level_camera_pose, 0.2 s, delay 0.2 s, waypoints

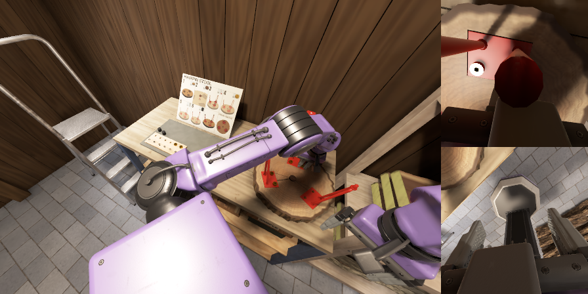R 283 387 47, 0 100 0, 53 0 -85, 94. L 404 604 408, 6 99 12, 88 0 -47, 16. Base. Head 58 49. Camera 664, 0 75 66, 100 0 0
R571597262500600500553500415094 L601651352506599512588500453016 B500500500 E500500

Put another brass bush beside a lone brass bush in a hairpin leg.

L601651352503600505588500453001 B500500501
